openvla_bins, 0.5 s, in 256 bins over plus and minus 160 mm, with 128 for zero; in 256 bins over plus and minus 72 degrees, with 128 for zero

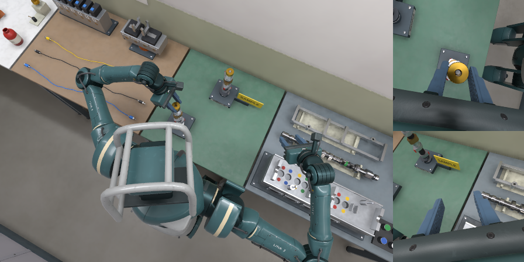R 350 31 903, -10 -47 88, 99 -14 4, 50. L -83 -103 973, 37 43 82, -44 86 -25, 33. Base. Camera 1162, 0 -27 -96

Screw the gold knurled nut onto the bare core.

128 128 128 128 128 128 117 128 130 137 128 128 128 64 128 128 128
